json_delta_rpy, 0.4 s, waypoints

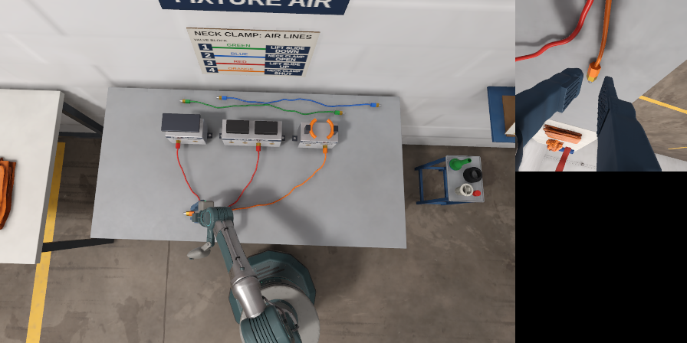R 547 170 60, 19 45 -87, -95 32 -4, 24. Base. Camera 440 -49 1310, 16 -6 -99, -33 -94 0

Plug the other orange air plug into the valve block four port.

{"arm": {"position": {"x": 11.1, "y": 22.6, "z": -41.4}, "rotation": {"roll": 0.5, "pitch": -0.1, "yaw": -0.5}, "grip": 0.32}}
